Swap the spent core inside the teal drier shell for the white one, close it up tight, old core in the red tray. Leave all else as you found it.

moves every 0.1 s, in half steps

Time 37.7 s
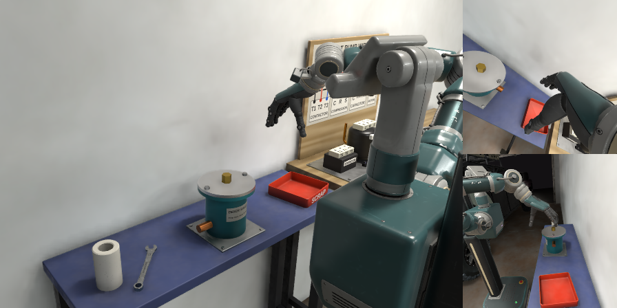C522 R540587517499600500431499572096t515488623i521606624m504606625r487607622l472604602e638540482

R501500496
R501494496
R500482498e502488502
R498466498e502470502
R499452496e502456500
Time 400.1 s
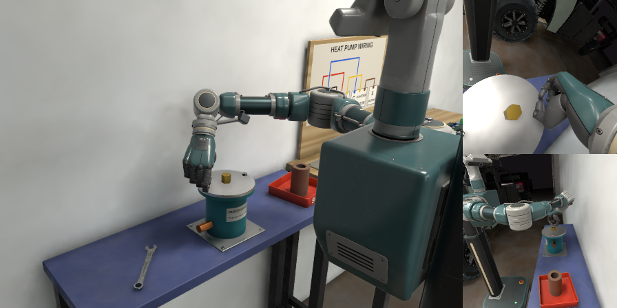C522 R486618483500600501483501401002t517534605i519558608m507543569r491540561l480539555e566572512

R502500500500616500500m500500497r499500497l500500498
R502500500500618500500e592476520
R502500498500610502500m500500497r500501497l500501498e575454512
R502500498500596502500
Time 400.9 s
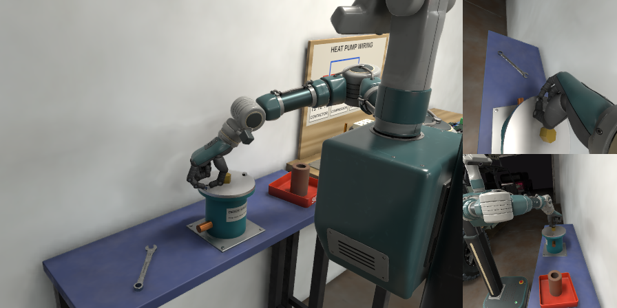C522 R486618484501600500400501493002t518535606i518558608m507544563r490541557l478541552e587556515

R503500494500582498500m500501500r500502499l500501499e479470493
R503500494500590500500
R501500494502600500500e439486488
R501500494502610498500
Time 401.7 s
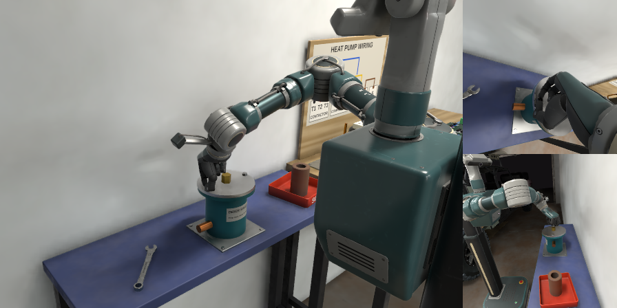C522 R487618484500600499478501598002t517534606i518558608m507545563r490543556l478542551e560551507

hold
hold
hold
hold
R501498496500498500500t501506497i502492495
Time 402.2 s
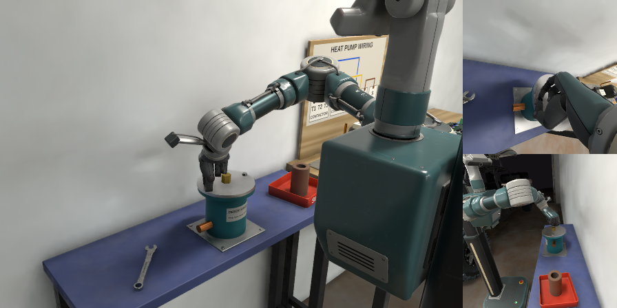C522 R487618484500600500484500599002t518535606i518558608m507545563r490543556l478542551e557551506

R502498496500490500500t500502499i500497498
R501496496500464500500t500499500i500501500
R500496498500436500500t500498500
R500496500500410502500t500497501i500502500e583496531
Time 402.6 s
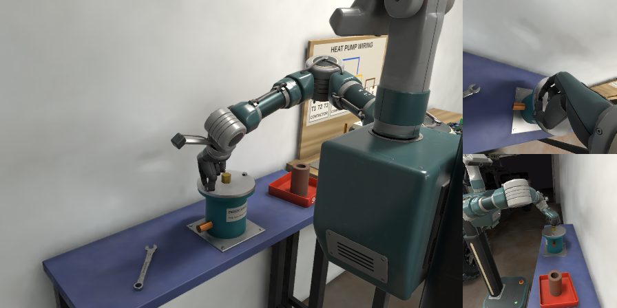C522 R487618484500600500463500593004t518534606i518560609m507545563r490543556l478542551e562551508

R500498500498392502500t500497500i500502499
R498498498500382502500t500495500i499506499m500499502r500499501l500499501
R498498498500382502500t500497500i499504499m500499505r500500503e590506520
R498498500500396502500m500498507r500499504l501498505
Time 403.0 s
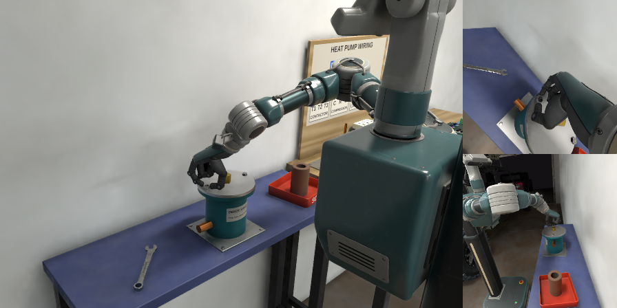C522 R487618484501600500409501541011t518529606i518565608m507544565r490542557l478541551e581552514

R496498499500410502500m500499507r500497504l501499503e544498506
R496500499498420502500m500500506r500498505l501499506
R496498499500424502500r500500504
R498498500500426502500r500500504l500499504e507548509
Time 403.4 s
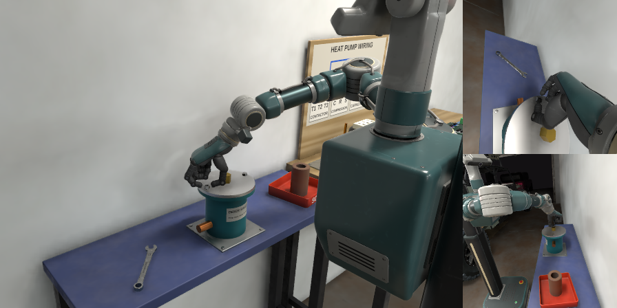C522 R486618484501600500401501483011t518529606i517565608m507543573r490540563l479539558e586553515

R498500498500424502500e497572510
R501502496500416500500e479590507
R499502496500406500500r500500501
R499502494500396500500
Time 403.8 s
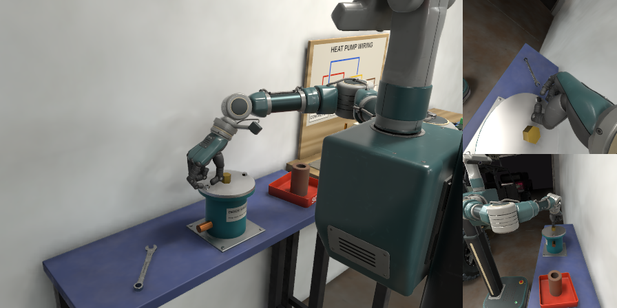C522 R486617484501600500426501433011t518529606i517565608m507543574r490540566l478539560e582567516

R499502494500386502500
R501498494500380502500e398514475
R501498494500380500500
R501498494500406500500
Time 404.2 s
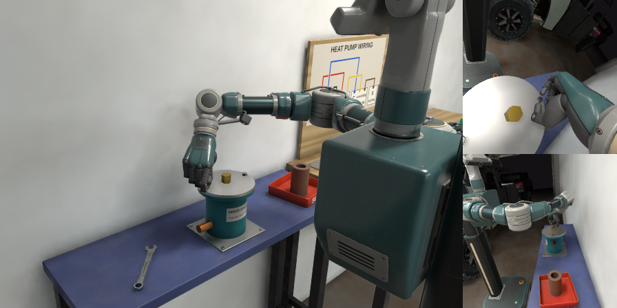C522 R486618483500600500497500400011t518529606i517565608m507543574r490540566l478539560e564572511

R501500496500448500500
hold
R502502500
R500500498
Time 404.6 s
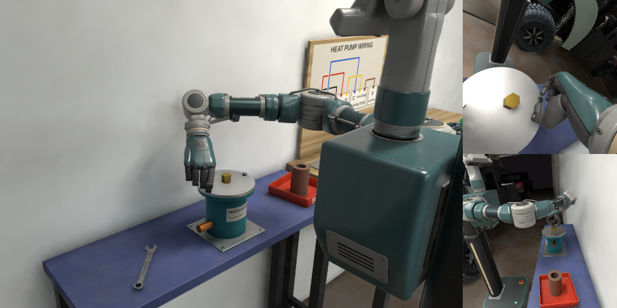C522 R486618483500600499519499402011t518529606i517565608m507543574r490540566l478539560e559572509

hold
hold
Rt499502500i500498500
Rt500505500i501495500
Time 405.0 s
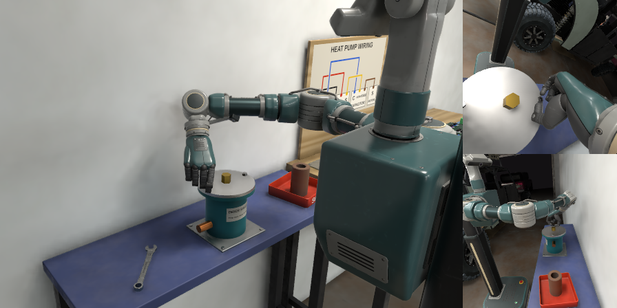C522 R486618483500600500519500402009t517530606i518564608m507543574r490540566l478539560e558572509

hold
Ri500495500
Ri500495500
Rt500498500i501495500
Rt500499499i500499499
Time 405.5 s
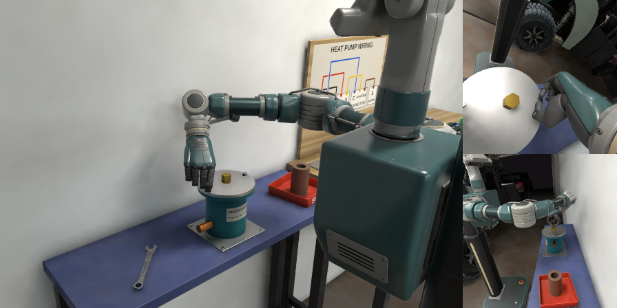C522 R486618483500600500519500402004t518532606i519558608m507543574r490540566l478539560e558572509

Rt500504498i501496497m500500498r500500497l501501498
Rt500508496i501493495m500500497
Rt501507497m500500497r500500497l501500497
R500500498502504500500t501508497i502490496m500500497r500500497l501500497
R502500500502528500500i502490495m500500497r500500497
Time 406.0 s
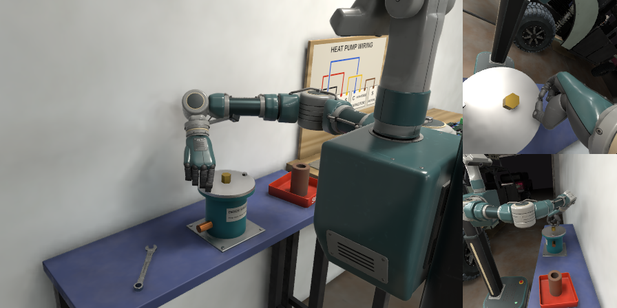C522 R486618483500600500518500402002t518534605i518558608m507544570r490540562l479539556e559572509

R502500500502558500500m500500497r500500497l500500498e554498521
R504502501500590500500m500500497r500500497l500500498
R502502500500608498500
R502502500500618500500m500500497r500501498l500501498e598480525
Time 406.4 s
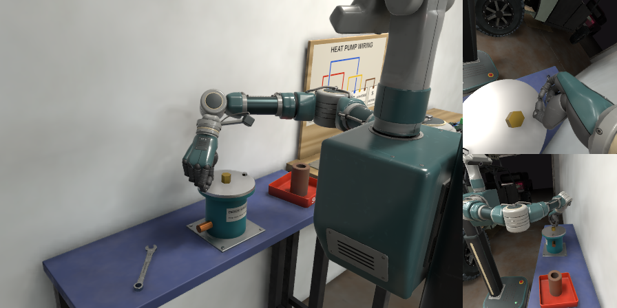C522 R486618483501600501466501406002t517534606i519558608m507544566r490540559l479540554e572572514

R502500500500616500500
R502500500500604502500e565442508
R502500498500590502500m500501498r499501498l500501499
R502500498500584500500
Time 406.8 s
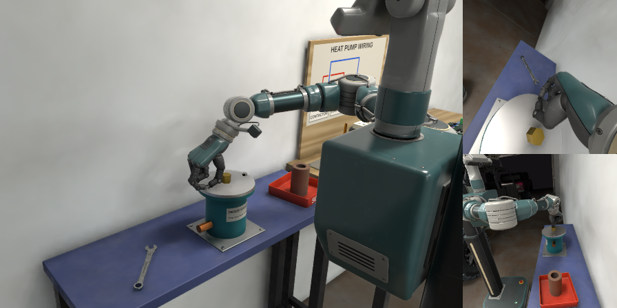C522 R486618484501600501412501452002t518534606i518558608m507544564r490541557l479541552e586562516

R502500496498580500500
R502500496500580500500r500502499l500501499e499456494
R503500494500578500500
R503500494500584498500e469474492
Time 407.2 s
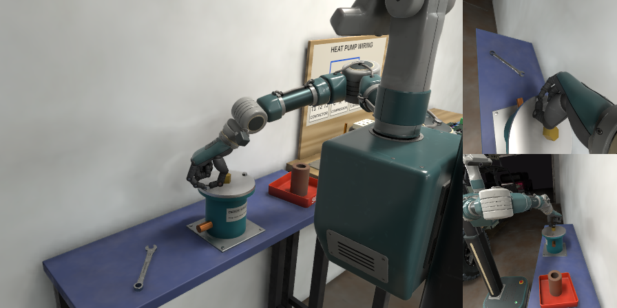C522 R486618484500600500400500505002t518534606i518558608m507545563r490543556l478542551e586554515

R503500494500592498500
R501500494502600498500
R501500494502610498500e412488479
R501500494502618498500
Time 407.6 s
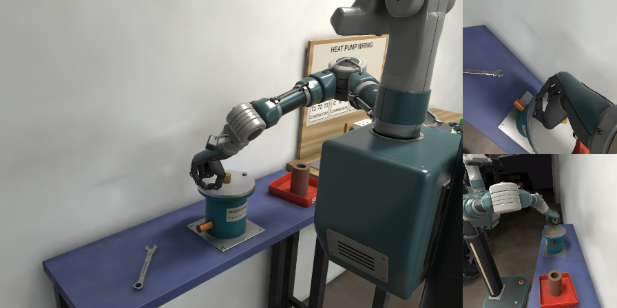C522 R487618484500600499425501567002t518534606i518558608m507545563r490543556l478542551e574551512

R501500494502622498500e392492462
R499500494502604498500
R499500494502562498500
hold
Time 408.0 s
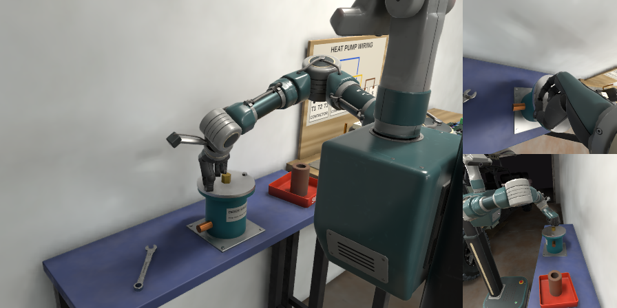C522 R487618484500600499483501599002t517534606i518558608m507545563r490543556l478542551e557551506

hold
R501500496500496500500t501507497i501492496
R501498496500488500500t500503499i500496498
R501498496500464500500t500499500i501500500
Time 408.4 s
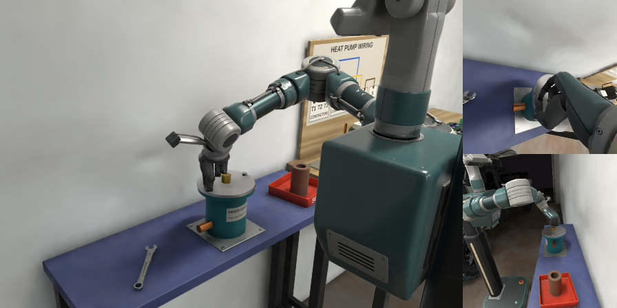C522 R487618484499600499481501598002t517534606i518558608m507545563r490543556l478542551e558551506

R500496498500438500500i500501500e552494521
R500496498500410500500t500497500i500502500
R500496498500394500500t500497500i500502499e597504532
R500498498500386502500t500495500i500505499m500500501
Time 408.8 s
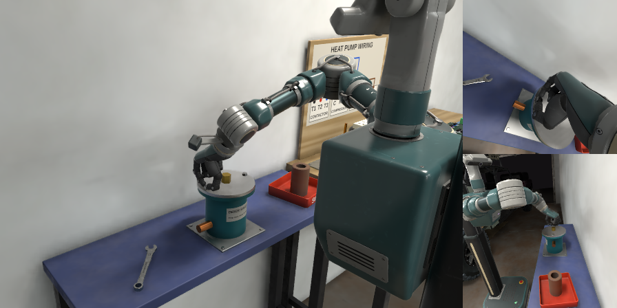C522 R487618484501600499433501574006t517532606i518561608m507545563r490543556l478542551e571550511

R498498500500388502500t500497500i499505499m500499505r500499502l500499501e590510522
R498498500500398502500i499503500m500499506r500498506l500498503e567498511
R498498500498412502500m500500506r500498504l501498506
R496498498498420502500m500500506r500499506l501499503
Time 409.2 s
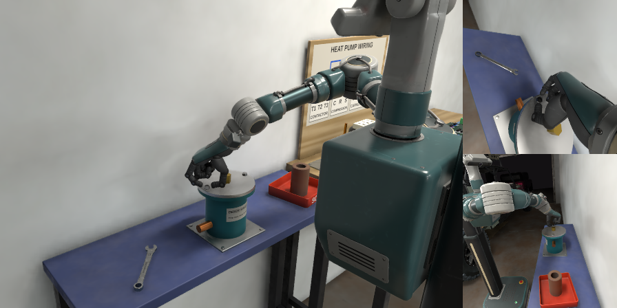C522 R487618484501600500401501512011t517529606i517565608m507544569r490541560l478540554e585551514

R496498499498424504500m500500505r500499505l501498503
R496498499499424504500r500499505l501499503
R498500500500422502500r500500502e495568509
R499502496502414500500r500500501e477598507
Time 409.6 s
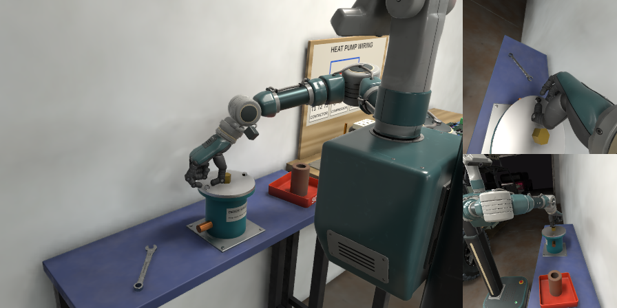C522 R486617484500600500408500460011t517529606i517565608m507544574r490540566l479539558e586558516

R501504496500406500500l500500501
R501502496500396500500l500500501
R501498494500388500500
R501500492500382500500
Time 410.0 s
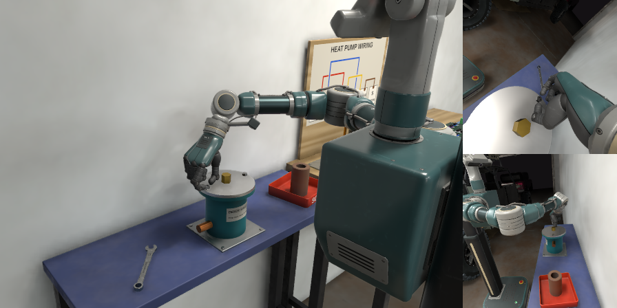C522 R486617484501600500455500411011t517529606i517565608m507544574r490540566l479539559e575572514

R501500494500380500500
R501500494500406500500
R501504496502448500500e454498480
R502506498
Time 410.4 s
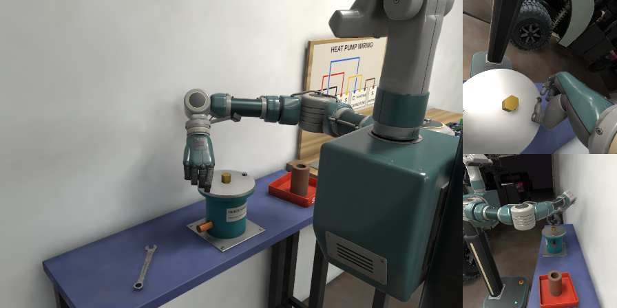C522 R486618483500600500516500401011t517529606i517565608m507544574r490540566l479539559e559574509

hold
hold
hold
hold
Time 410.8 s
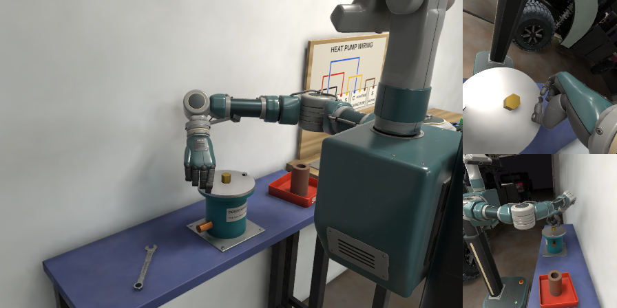C522 R486618483500600500517500401011t517529606i517565608m507544574r490540566l479539559e559574509

Rt500502501i500497500
Rt500504501i501495500
Rt500504500i501495500
Rt500503500i501495500
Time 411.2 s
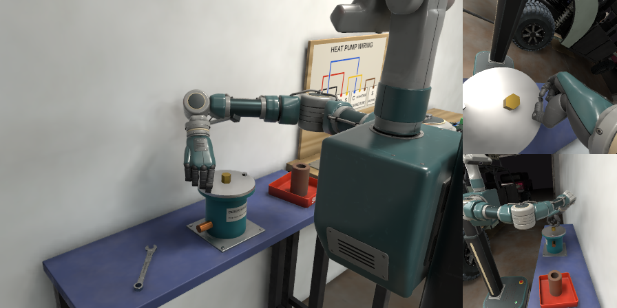C522 R486618483500600501517501401004t517533606i518560608m507544574r490540566l479539559e559573509

Rt500502500i500495500
Rt500502500i500499500
Rt500499499i500498499
Rt501503497i501495496m500500498r500501498l500501498
Rt501507496i502491495m500500497r500500497l501500497
Ri502491495m500500497r500500497l501500497
R500498500500504500500t501508497i502490495m500500497r500500497l501500498
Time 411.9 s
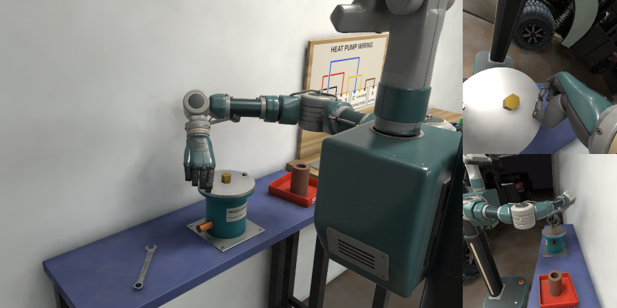C522 R486618483500600501517501401002t518534605i519558608m507544571r490540563l479539556e559573509

R502498500500526500500m500500497r500500497l500500498
R504500501500554500500m500500497r500500497l500500498
R504500501500586500500m500500497r500500497l500500498e575500528
R502500500500606500500
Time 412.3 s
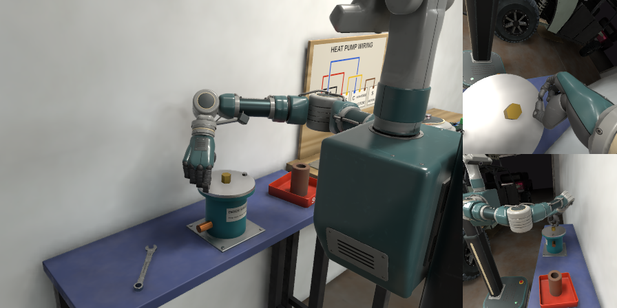C522 R486618483500600501485501401002t518535606i519558608m507544567r490540560l479539554e567574512

R502500500500616500500m500500497r500501497l500501498
R502500500500616500500e588466519
R502500498500606500500
R502498498500594502500m500501498r499501499l500501499
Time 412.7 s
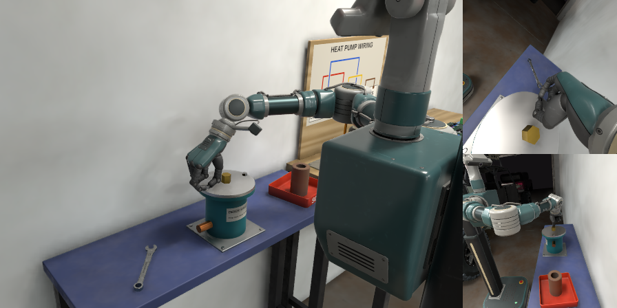C522 R486618484501600501420501440001t518535606i519559608m507544564r491541557l479540552e584568516

R502498496500586502500
R502498496500584500500e514456500
R502500496500582500500i501489494r500502499l500501500
R501500494500582500500e480468495
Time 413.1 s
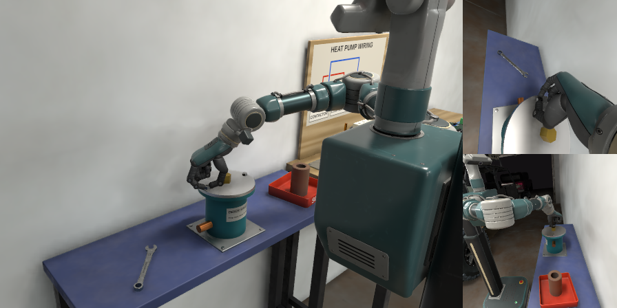C522 R486618484501600500400501494002t518535606i519558609m507545563r490542556l478541551e587560516

R501500494500588500500
R501500496500596498500
R501500496502606498500
R501500496502614498500e408494480
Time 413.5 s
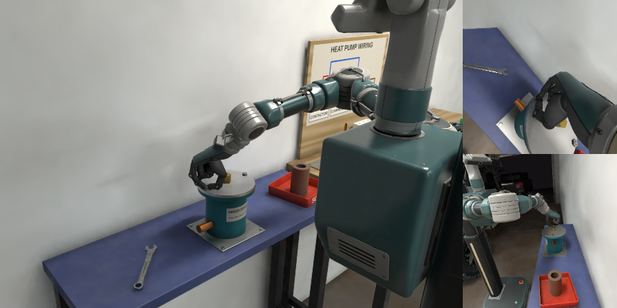C522 R486618484500600499417501556002t518534606i518558609m507545563r490543556l478542551e578558514

R501500494502618498500
R501500494502620498500e394502464
R499500494502592498500
R499500494502548498500
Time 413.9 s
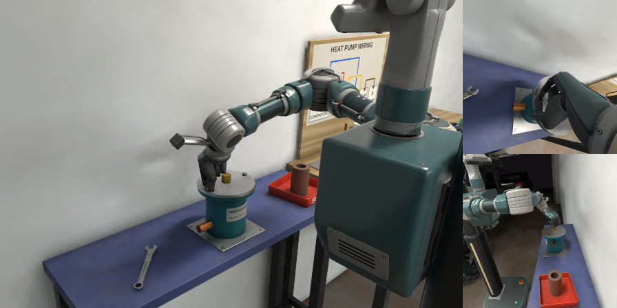C522 R487618484500600500479500598002t517534606i518558609m507545563r490543556l478542551e559558508

R499500496500514500500
hold
hold
R501498496500496498500t501506498i502493496
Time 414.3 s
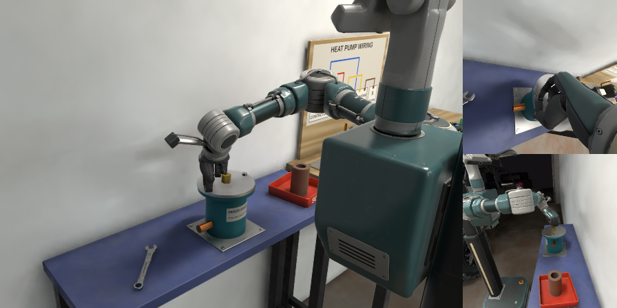C522 R487618484499600500485500599002t517534606i518558609m507545563r490543556l478542551e557559508

R502498496500488498500t500502499i500498499
R501496496500464500500t500499500i500501500
R500496498498438500500t500498500e554492521
R500494500498410502500t500497500i500502499
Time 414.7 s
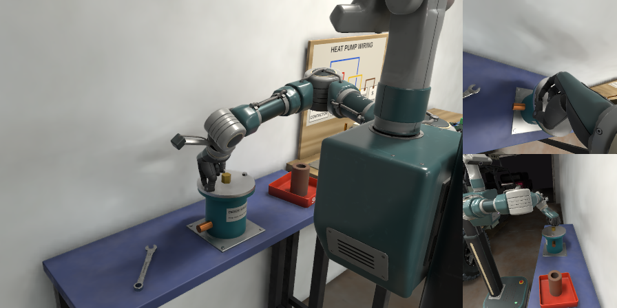C522 R486618484500600499463501593004t518533606i518560609m507545563r490543556l478542551e563558510

R500496500500392502500t500497500i500502499e601496531
R500496498500384502500t500495500i499506499m500499502r500499502l500499501
R498498498500386502500t500498500m500499506r500497503l501498503e589504517
R498498500498396502500r500498507l501498506e567494509
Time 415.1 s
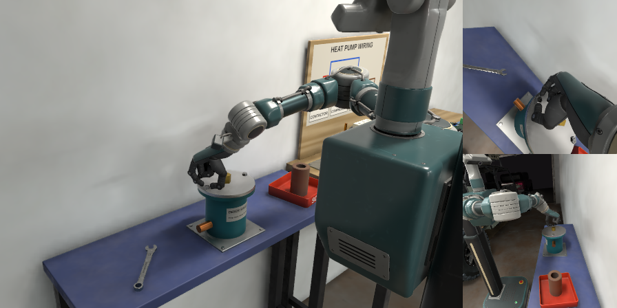C522 R487618484501600500409501542011t518529606i518565608m507544565r490542558l478541552e581558515

R498498500498408502500m500500506l500500504
R498498500500416502500i500499500m499500506r500500503l500500502
R498498500499420504500i500499500r500500502l500500502
R496498499500420502500r500500502
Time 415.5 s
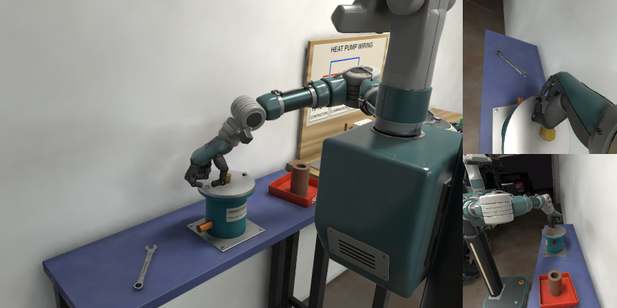C522 R486617484501600500402501483010t518529606i517565608m506543573r490541563l478540557e587558516

R496500498500420502500m500500501r500500502e487562504
R499502496500410500500r500500502l501500501e468590500
R501504496500402500500
R501502494500392500500
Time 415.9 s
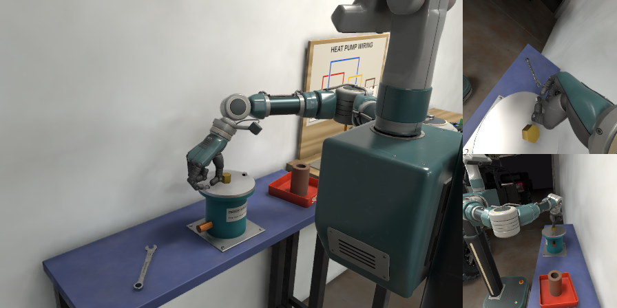C522 R486618484501600500429501430010t518529606i517565608m506543574r490541566l479540559e582572516

R499494494500386500500l500499501
R501500492500380500500
R501502494500380500500e394492464
R501504496500412500500
